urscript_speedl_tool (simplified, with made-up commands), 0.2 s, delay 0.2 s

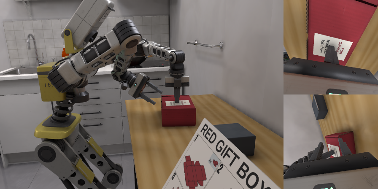R 55 289 1020, 80 51 -32, -53 85 4, 50. L 158 330 1088, 0 100 0, 100 0 -6, 0. Base. Camera 428, -1 26 97, 100 4 0

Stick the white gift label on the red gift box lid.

right: speedl(in_tool([0.000, 0.000, 0.000, 0.00, 0.00, 0.00]), a=5)
right: rq_move(140)
left: speedl(in_tool([0.000, -0.121, 0.018, 0.00, 0.00, 0.00]), a=5)
left: rq_move(255)
set_base([0.000, 0.000, 0.00])
